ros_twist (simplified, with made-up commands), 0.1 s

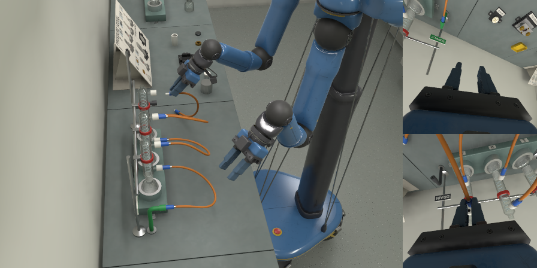R 563 12 1111, 62 1 -79, -2 100 0, 13. L 443 516 1206, 65 27 -71, -38 93 0, 38. Base. Camera 643 1377 2213, -10 -71 -70, -99 12 1

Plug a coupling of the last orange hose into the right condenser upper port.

right_twist: {linear: {x: 0.011, y: -0.002, z: 0.006}, angular: {x: 0.00, y: -0.02, z: -0.04}}
right_gripper: {position: 0.000}
left_twist: {linear: {x: 0.000, y: 0.000, z: 0.000}, angular: {x: 0.00, y: 0.00, z: 0.00}}
left_gripper: {position: 0.038}
cmd_vel: {linear: {x: 0.000, y: 0.000}, angular: {z: 0.00}}
